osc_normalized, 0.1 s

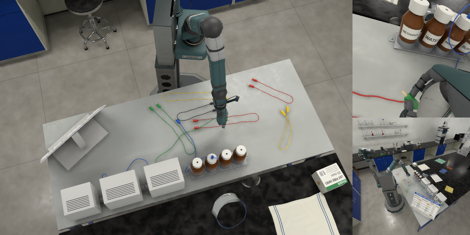R 268 -416 60, 26 30 -92, -13 -93 -34, 3, tips 19 34 106, 18 59 108, 7 45 63. Base. Camera 120 -1260 1943, -6 41 -91, 100 9 -3

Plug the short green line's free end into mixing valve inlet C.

[-0.039, 0.008, 0.007, 0.067, -0.005, -0.152, 1.00, 0.000, 0.000, 0.000, 0.000, 0.000, 0.000, 0.000, 0.000, 0.000, 0.000, 0.000, 0.000]
